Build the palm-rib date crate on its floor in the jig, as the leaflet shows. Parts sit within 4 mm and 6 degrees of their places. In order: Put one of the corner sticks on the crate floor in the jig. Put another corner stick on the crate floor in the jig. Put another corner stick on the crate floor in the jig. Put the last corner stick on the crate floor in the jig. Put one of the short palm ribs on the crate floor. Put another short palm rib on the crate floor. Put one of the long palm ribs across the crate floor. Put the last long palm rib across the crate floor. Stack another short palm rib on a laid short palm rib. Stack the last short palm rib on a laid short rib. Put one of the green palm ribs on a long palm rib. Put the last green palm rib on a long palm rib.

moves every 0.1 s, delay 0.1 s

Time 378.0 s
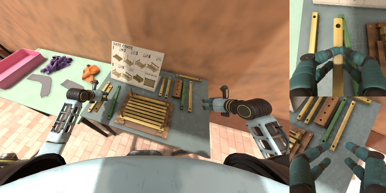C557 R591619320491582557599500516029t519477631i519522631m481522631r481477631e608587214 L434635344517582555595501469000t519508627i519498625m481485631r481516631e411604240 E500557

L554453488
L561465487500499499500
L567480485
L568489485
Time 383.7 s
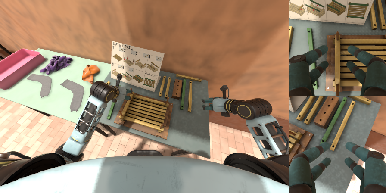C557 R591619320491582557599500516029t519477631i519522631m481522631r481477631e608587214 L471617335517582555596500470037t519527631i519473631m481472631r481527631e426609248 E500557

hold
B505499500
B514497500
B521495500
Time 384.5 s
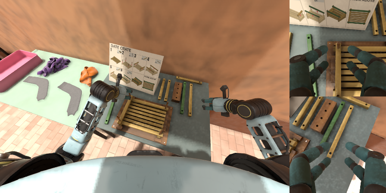C557 R591620319491582556599500516029t519477631i519522631m481522631r481477631e607587211 L471617334517582554595500470037t519527631i519473631m481472631r481527631e425609245 E500557

hold
hold
L500502504
hold
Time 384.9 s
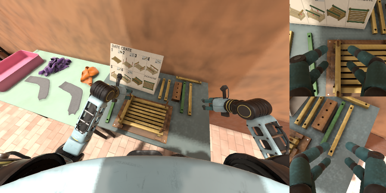C557 R591619320491582557599500516029t519477631i519522631m481522631r481477631e608587214 L471617335517582555596500470037t519527631i519473631m481472631r481527631e426609248 E500557

hold
hold
hold
hold
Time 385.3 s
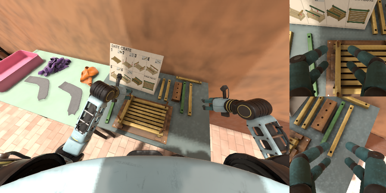C557 R591619320491582557599500516029t519477631i519522631m481522631r481477631e608587214 L471617335517582555596500470037t519527631i519473631m481472631r481527631e426609248 E500557

hold
R492504509500503500500 L484500496500499500500
R483509520499505500500 L468501490500498500500
R474515532498508500500 L449502485500496500500
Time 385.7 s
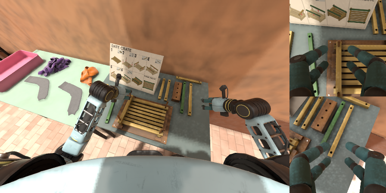C557 R589621322492582556599500513029t519477631i519522631m481522631r481477631e608588217 L467617334517582555596500471037t519527631i519473631m481472631r481527631e424609246 E500557

R467518541498510500500 L437503483500495500500
R464521546498512500500 L430503482500494500500
R462522548498513500500 L428503481500495500500
R462522548498513500500 L428502480500494501500e472483458
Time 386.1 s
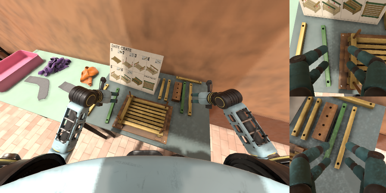C557 R579628336499584554600501501029t519477631i519522631m481522631r481477631e605596235 L447618328514582556597499476037t519527631i519473631m481472631r481527631e415606233 E500557

R461521548498512500500 L428502480500494501500
R461521549498512500500 L428502480500494501500
R460521549498512500500 L431503481500495501500
R460522549498512500500 L439502484500495501500
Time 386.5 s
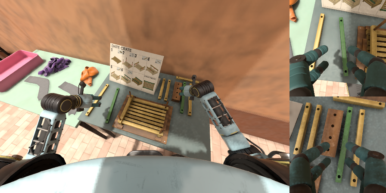C557 R567636352506586551599500487029t519477631i519522631m481522631r481477631e591603254 L424619322511582556598499482037t519527631i519473631m481472631r481527631e409601220 E500557

R460522549499512500500 L451502487500496501500
R462521548499512500500 L469501491
R464520546499512500500
R469517539499510500500
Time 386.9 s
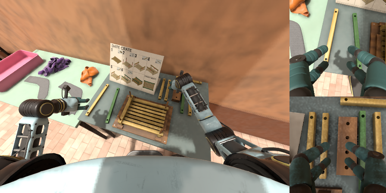C557 R555643368513587547596500473029t519477631i519522631m481522631r481477631e575602270 L412620318509582557599500485037t519527631i519473631m481472631r481527631e408599214 E500557

R475514531499508500500
R484508518
R492504508
hold
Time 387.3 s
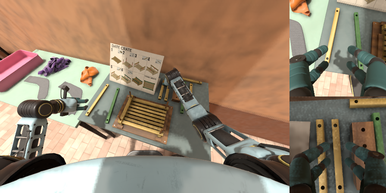C557 R549647376517588545594499466029t519477631i519522631m481522631r481477631e566598278 L411620318508582557599500485037t519527631i519473631m481472631r481527631e408598214 E500557

hold
hold
hold
hold
hold
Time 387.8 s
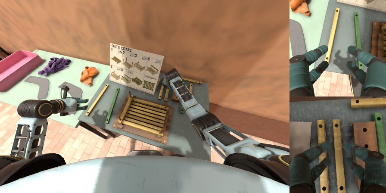C557 R548647376517588545594499466029t519477631i519522631m481522631r481477631e565598279 L411620318508582557599500485037t519527631i519473631m481472631r481527631e408599214 E500557

L501499499
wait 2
R495506506500497501500t500488500i500512500m500512500r500488500
R489513513499495501500t500476500i500524500m500524500r500476500
R487522516499494501500t500478500i500523500m500523500
R489527514499495501500 L501500500
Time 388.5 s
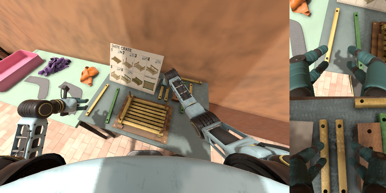C557 R546651379514588545595500470066t519458631i519540632m481540632r481460631e562595282 L411620318508582557599500485037t519527631i519473631m481472631r481527631e408599214 E500557

R494528508
R497524504t500506500i500493500m500494500r500507500
R500516500t500512500i500488500m500488500r500512500
R501508500t500512500r500512500
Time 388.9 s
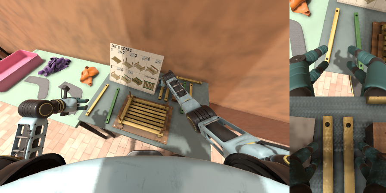C557 R544659382513588545596500473065t519459631i519541631m481541631r481460631e559592285 L411620318508582557599500485037t519527631i519473631m481472631r481527631e408599214 E500557

R501504499t500512500i500488500m500488500r500512500
Rt500512500i500488500m500488500r500512500
Rt500512500i500488500m500488500r500512500
Rt500512500i500488500m500488500r500512500
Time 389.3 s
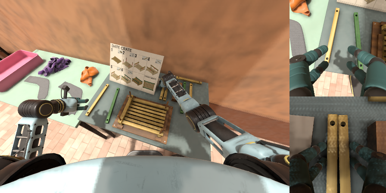C557 R544660382513588545596500473037t519474631i519527631m481530632r481472631e558592286 L411620319508582557599500485037t519527631i519473631m481472631r481527631e408599215 E500557

Rt500513500i500487500m500499500r500500499
Rt500502499i500497499m500495499r500505499
Rt500504497i500490496m500486496r500513496
R501499499t500502498i500493497m500488497r500510498
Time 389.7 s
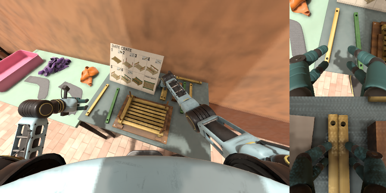C557 R544660382513588545596500473023t519482631i519521631m481529632r481473631e558592286 L411620319508582557599500485037t519527631i519473631m481472631r481527631e408599215 E500557

R500490498t500502499i500493497m500488497r500511497 L501499499
R500481497t500501500i500496499m500487497r500512497
R500474496t500502499i500496498m500486496r500514496e511505495
R500474495t500503499i500496499m500485496r500515496
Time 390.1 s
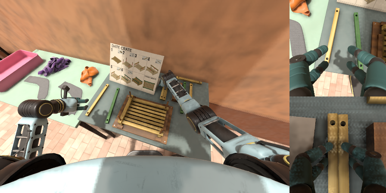C557 R544655381513588545596500473013t519484629i519513628m481529631r481473631e560593284 L411620318508582557599500485037t519527631i519473631m481472631r481527631e408599214 E500557

R500482496t500503499i500496499m500483496r500517496
Rt500503499i500496498m500482495r500518495
Rt500503499i500496498m500481495r500519494
R501498499t500503499i500496498m500479494r500520494
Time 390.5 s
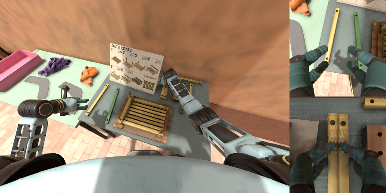C557 R544651381513588545596500473005t519488628i519509627m481528631r481474631e562594283 L411620318508582557599500485037t519527631i519473631m481472631r481527631e408599214 E500557

Rt500503499i500496498m500478493r500522493
Rt500503499i500496499m500477493r500523493
Ri500496498m500476492r500524491
Rt500502498i500496498m500474491r500525491
Rt500503498i500495498m500473491r500527490
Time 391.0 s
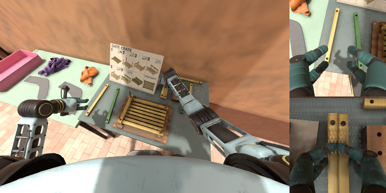C557 R544651380513588545596500473000t519491626i519504624m481528631r481474631e562594283 L411620318508582557599500485037t519527631i519473631m481472631r481527631e408599214 E500557

Rt500503498i500495498m500472490r500528490
Rt500504499i500494498m500471490r500529489
R500495498t500499501i500499500m500476492r500524492
R499488496t500483505i500518506m500493499r500505499
R499487495t500469505i500537507m500513501r500485501
R500490496t500466503i500541505m500519500r500479500
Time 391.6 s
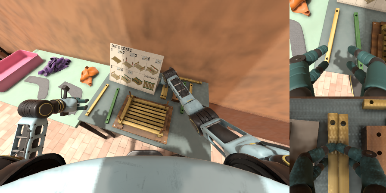C557 R544649380513588545596500473012t519482630i519511628m481529631r481473631e563594283 L411620318508582557599500485037t519527631i519473631m481472631r481527631e408599214 E500557

Rt500476500m500521499r500478499
Rt500489499m500512499r500488499
Rm500504499
hold
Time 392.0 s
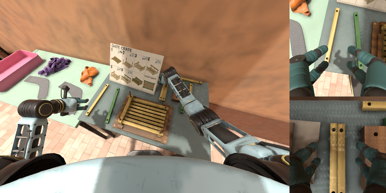C557 R544647380513588545596500473076t519453631i519545631m481548631r481453631e563595283 L411620318508582557599500485037t519527631i519473631m481472631r481527631e408599214 E500557

hold
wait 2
R502504498500499497500t500505500i500495500m500494500r500505500
R503508496501499494500
R504511494501498491500t500505500i500495500m500494500r500505500
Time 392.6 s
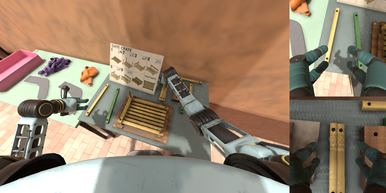C557 R544648379515588545596498473071t519457631i519544631m481544631r481455631e563595282 L411620318508582557599500485037t519527631i519473631m481472631r481527631e408599214 E500557

R505512492501498490500t500505500i500495500m500494500r500505500
R504514493501498492500t500505500i500495500m500495500r500505500
R503515494501499494500t500505500i500495500m500495500r500505500
R502514497t500505500i500495500m500495500r500505500
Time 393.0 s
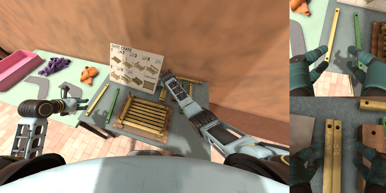C557 R545653377522586547596489475060t519462631i519539631m481538631r481461631e562596281 L411620318508582557599500485037t519527631i519473631m481472631r481527631e408599214 E500557

R502511498t500505500i500495500m500495500r500505500
R501507499t500505500i500495500m500495500r500505500
Rt500505500i500495500m500495500r500505500
Rt500505500i500495500m500495500r500505500
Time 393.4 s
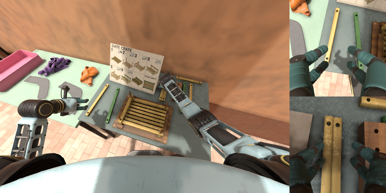C557 R545655378523585547596488475049t519468631i519533631m481533631r481465631e561596282 L411620319508582557599500485037t519527631i519473631m481472631r481527631e408599215 E500557

Rt500505500i500495500m500495500r500505500
Rt500505500i500495500m500495500
Rt500505500i500495500m500495500r500505500
Rt500505500i500495500m500495500
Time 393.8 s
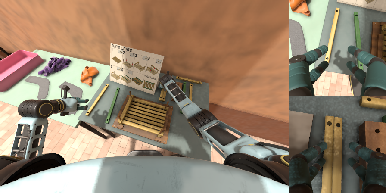C557 R545655378522585547596488475038t519474631i519528631m481527631r481466631e561596282 L412620319508582557599500485037t519527631i519473631m481472631r481527631e408599215 E500557

R505502495t500505500i500495500m500495500r500500501
R508502491t500505500i500495500m500495500
R511502488t500505500i500495500m500495500
R512503486t500505500i500495500m500495500
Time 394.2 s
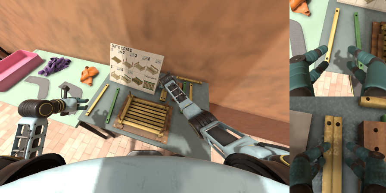C557 R546655376522585547596489475026t519480631i519522631m481522631r481465631e563597280 L412620319508582557599500485037t519527631i519473631m481472631r481527631e408599215 E500557

R512503486t500505500i500495500m500495500r500501500
R512503486t500505500i500495500m500495500r500501500
R510503489t500505500i500495500m500495500r500501500
Rt500505500i500495500m500495500r500501500
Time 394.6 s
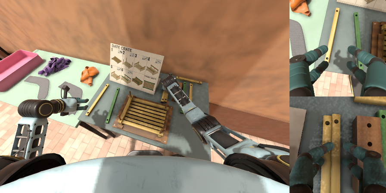C557 R550655372522585548596489475014t519486631i519517631m481516631r481463631e567600276 L411620319508582557599500485037t519527631i519473631m481472631r481527631e408599215 E500557

R504497497i500495500m500495500
R501488500499499500500t500497500i500501500m500501500r500509501
R497482504499498503500t500488500i500509500m500509500r500519500
R493479510500497507500m500510500r500518499
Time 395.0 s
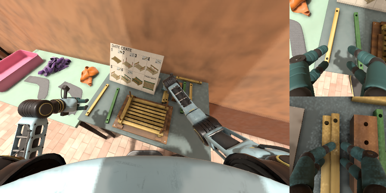C557 R550653372521586547596489476015t519485631i519516631m481515631r481470632e567600275 L411620319508582557599500485037t519527631i519473631m481472631r481527631e408599214 E500557

R490481512500496509500r500509499
R489484513500496509500r500502500
R492488510500497507500r500498500
R495493505
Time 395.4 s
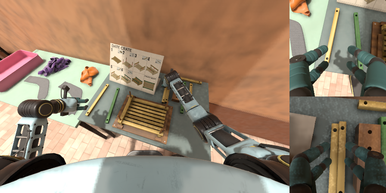C557 R546647376511587547598498480029t519477631i519523631m481522631r481479631e567598278 L411620318508582557599500485037t519527631i519473631m481472631r481527631e408599214 E500557

Rr500499500
hold
hold
Rt500503500i500497500m500498500r500502500
Rt500505500i500495500m500495500r500504500
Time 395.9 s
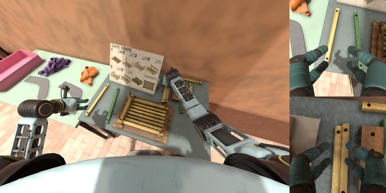C557 R545647377510587547598500480029t519477631i519523631m481522631r481478631e566598279 L411620318508582557599500485037t519527631i519473631m481472631r481527631e408599214 E500557

Rt500505500i500495500r500504500
Rt500505500i500495500m500495500r500504500
Rt500505500i500495500m500495500r500504500
Rt500505500i500495500m500495500r500504500
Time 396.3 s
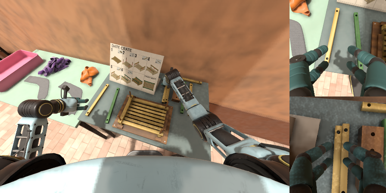C557 R545647377510587547598500480017t519483631i519517631m481517631r481482631e566598278 L411620318508582557599500485037t519527631i519473631m481472631r481527631e408599214 E500557

Rt500505500i500495500m500495500r500504500
Rt500504500i500495500m500495500r500504500
Rr500504500
Ri500499500m500499500r500501500
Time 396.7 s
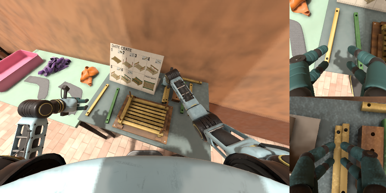C557 R545647377510587547598500480006t519489631i519511631m481512631r481486631e566598278 L411620318508582557599500485037t519527631i519473631m481472631r481527631e408599214 E500557

Rt500506498i500492497m500492497r500507498
R499503498502499502500t500501500i500499500m500499500r500502500
R498508497505498505500t500499500e508506491
R496514494508496509500
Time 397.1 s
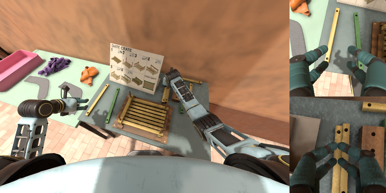C557 R545648377508587549598502481001t519491631i519508631m481508630r481490630e567598277 L411620318508582557599500485037t519527631i519473631m481472631r481527631e408599214 E500557

R496517492510495511500
R496516491509495511500i500501500
R498514493508496508500
R498511495505497505500
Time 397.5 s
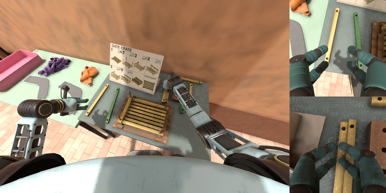C557 R543652375496582557598514487003t519490631i519510631m481509631r481490631e571602271 L411619318508582557599500485037t519527631i519473631m481472631r481527631e408599215 E500557

R499510497
R500508498
R501505499500500501500
hold
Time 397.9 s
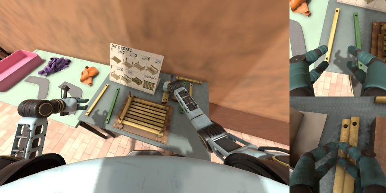C557 R543655375493580559598517489004t519490631i519510631m481508630r481490631e571603270 L411620319508582557599500485037t519527631i519473631m481472631r481527631e408599215 E500557

R500503499m500502501
hold
Rm500503502
R499503500m500504502
R497503505
R495503510
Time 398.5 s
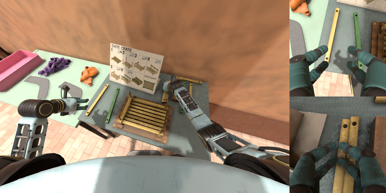C557 R543655375493580559598517489004t519490631i519510631m481508630r481490631e571603271 L411620319508582557599500485037t519527631i519473631m481472631r481527631e408599215 E500557

R494503515m500505502
R493503517m500505503
R494503517m500506503
R494502517m500507504
